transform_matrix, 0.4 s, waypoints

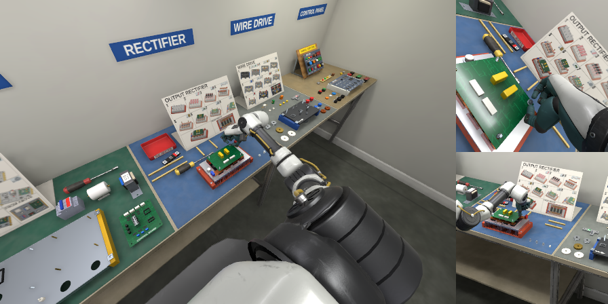R 509 -444 86, 7 3 -100, 91 40 8, 7, tips 17 31 106, 18 62 108, 7 43 74, -10 40 66, -21 39 59. Base. Head -39 48. Camera 52 -56 698, 52 -42 -75, -63 -77 0
matrix: -0.404 0.912 0.071 0.509 0.915 0.403 0.028 -0.444 -0.003 0.076 -0.997 0.086; gripper: 0.007; thumb: 0.017 0.031 0.106; index: 0.018 0.062 0.108; middle: 0.007 0.043 0.074; ring: -0.010 0.040 0.066; little: -0.021 0.039 0.059
base: 0.000 0.000 0.000
head: -0.685 0.838

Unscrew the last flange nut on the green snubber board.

matrix: 0.108 0.991 0.083 0.508 0.994 -0.107 -0.011 -0.443 -0.002 0.083 -0.997 0.083; index: 0.018 0.062 0.107; middle: 0.006 0.043 0.073; little: -0.022 0.040 0.059
